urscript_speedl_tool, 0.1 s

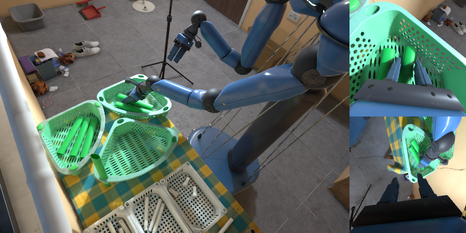R 83 711 874, -45 80 -40, -60 -60 -52, 50. L -147 894 743, -61 76 20, 30 0 95, 37. Base. Camera 922, 10 81 58, 99 -13 0

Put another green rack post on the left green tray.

speedl(in_tool([0.000, 0.000, 0.000, 0.00, 0.00, 0.00]), a=5) # right
rq_move(120) # right
speedl(in_tool([-0.001, -0.003, 0.007, 0.00, 0.00, 0.00]), a=5) # left
rq_move(161) # left
set_base([0.000, 0.000, 0.00])
